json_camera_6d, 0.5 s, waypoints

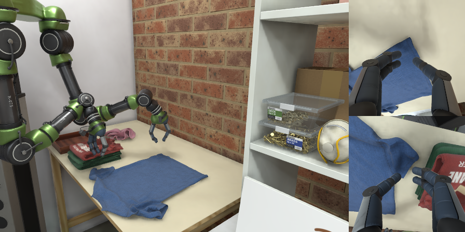R -349 167 1202, 1 96 27, -81 -15 56, 23, tips 0 -21 145, 12 19 146, -12 19 146. L -76 121 1364, 0 96 27, 99 -5 15, 24, tips 0 21 145, 12 -20 147, -12 -20 147. Base. Camera 587, 0 -96 -27
{"right": {"position": [-0.349, 0.167, 1.202], "rotation": [-0.584, 0.224, -0.780, -0.812, -0.151, 0.564], "gripper": 0.023, "thumb": [0.000, -0.021, 0.145], "index": [0.012, 0.019, 0.146], "middle": [-0.012, 0.019, 0.146]}, "left": {"position": [-0.076, 0.121, 1.364], "rotation": [-0.158, -0.264, 0.951, 0.987, -0.047, 0.151], "gripper": 0.024, "thumb": [0.000, 0.021, 0.145], "index": [0.012, -0.020, 0.147], "middle": [-0.012, -0.020, 0.147]}, "base": [0.000, 0.000, 0.000]}

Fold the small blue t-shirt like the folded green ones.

{"right": {"position": [-0.357, 0.249, 1.227], "rotation": [-0.672, 0.201, -0.713, -0.741, -0.176, 0.648], "gripper": 0.023, "thumb": [0.000, -0.021, 0.146], "index": [0.012, 0.020, 0.146], "middle": [-0.012, 0.020, 0.146]}, "left": {"position": [-0.079, 0.201, 1.393], "rotation": [-0.100, -0.268, 0.958, 0.995, -0.032, 0.095], "gripper": 0.024, "thumb": [0.000, 0.021, 0.145], "index": [0.012, -0.020, 0.147], "middle": [-0.012, -0.020, 0.147]}, "base": [0.000, 0.000, 0.000]}
